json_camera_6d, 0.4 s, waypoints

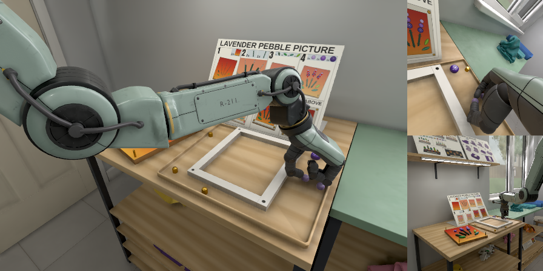R 250 107 571, -6 84 53, 99 13 -9, 3, tips 22 39 129, 24 70 131, 8 52 84, -13 49 75. Base. Camera 416, -6 -85 -52
{"arm": {"position": [0.250, 0.107, 0.571], "rotation": [0.149, -0.522, 0.840, 0.987, 0.130, -0.094], "gripper": 0.003, "thumb": [0.022, 0.039, 0.129], "index": [0.024, 0.070, 0.131], "middle": [0.008, 0.052, 0.084], "ring": [-0.013, 0.049, 0.075]}, "base": [0.000, 0.000, 0.000]}

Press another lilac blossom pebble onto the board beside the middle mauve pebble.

{"arm": {"position": [0.242, 0.080, 0.560], "rotation": [0.149, -0.522, 0.840, 0.987, 0.131, -0.094], "gripper": 0.000, "thumb": [0.023, 0.043, 0.127], "index": [0.025, 0.066, 0.130], "middle": [0.008, 0.052, 0.079], "ring": [-0.013, 0.050, 0.071]}, "base": [0.000, 0.000, 0.000]}
